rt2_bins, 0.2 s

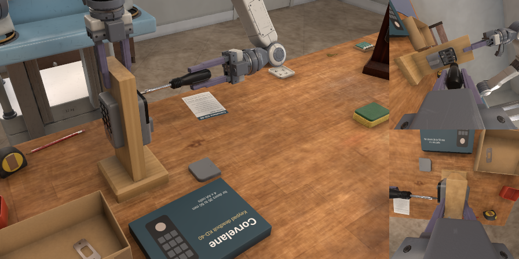R 708 10 285, 0 0 -100, 1 -100 0, 35. L 695 207 225, 0 -100 0, -24 0 97, 33. Camera 1365 -194 649, -69 41 -60, 52 86 -1

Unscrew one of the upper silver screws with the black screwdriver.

0 128 128 128 128 128 128 175 126 128 129 129 38 128 182
